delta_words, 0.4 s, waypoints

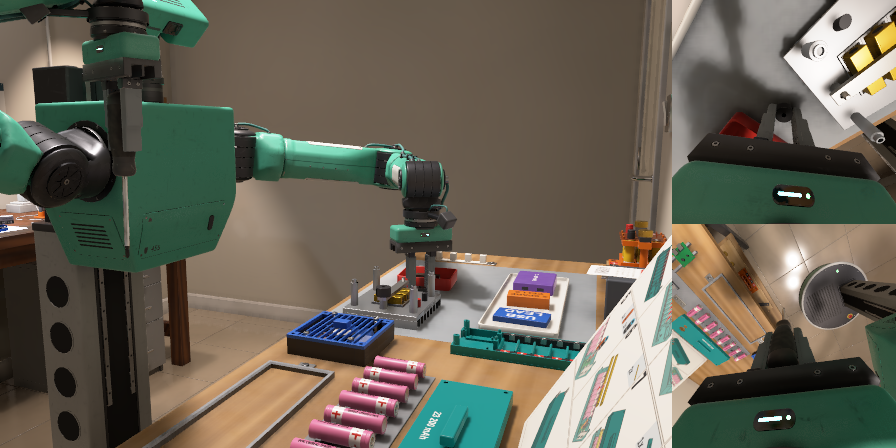R -259 4 710, -1 100 0, -71 -1 70, 29. L 161 292 1084, 0 100 0, -98 0 -20, 23. Base. Camera 309, 0 15 99, 100 1 0

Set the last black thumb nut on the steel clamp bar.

R right 0 close 29 L left 5 up 79 near 9 ccw 10 close 23 B500500500
